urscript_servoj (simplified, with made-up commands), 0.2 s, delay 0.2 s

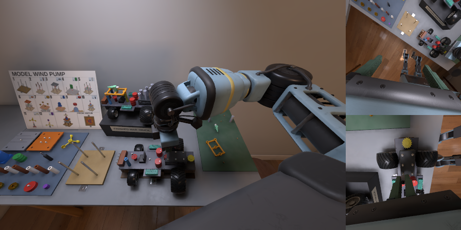R joints 116 30 -90 118 -91 90 7, 411 -90 145, 0 0 -100, -99 16 0, 10. L joints 158 46 -84 105 -50 115 -110, 367 225 464, 0 0 -100, 0 -100 0, 110. Torso joints 405. Base. Head -20 45. Camera 191 -28 532, 67 -24 -71, -34 -94 0
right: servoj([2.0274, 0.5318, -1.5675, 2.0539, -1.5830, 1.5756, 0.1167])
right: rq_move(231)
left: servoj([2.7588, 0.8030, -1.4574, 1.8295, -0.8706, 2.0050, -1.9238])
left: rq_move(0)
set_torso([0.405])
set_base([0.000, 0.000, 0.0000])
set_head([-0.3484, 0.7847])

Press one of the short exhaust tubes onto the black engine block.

right: servoj([2.0177, 0.5286, -1.5756, 2.0510, -1.5973, 1.5696, 0.1170])
right: rq_move(254)
left: servoj([2.7585, 0.8040, -1.4574, 1.8302, -0.8705, 2.0049, -1.9240])
set_base([0.000, 0.000, 0.0001])
